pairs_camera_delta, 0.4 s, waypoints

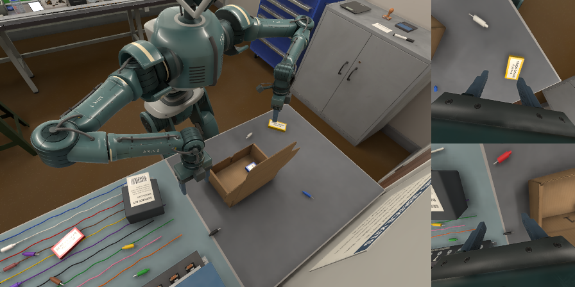R -69 138 763, -2 69 72, 82 -40 41, 76. L 272 -131 1012, 8 66 75, 38 -72 59, 62. Base. Camera 813, 9 -60 -79

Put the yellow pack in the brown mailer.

R: position x=+0 y=+0 z=+0 | L: position x=+16 y=-22 z=+20 rotation rx=+0.6 ry=-2.4 rz=-3.7
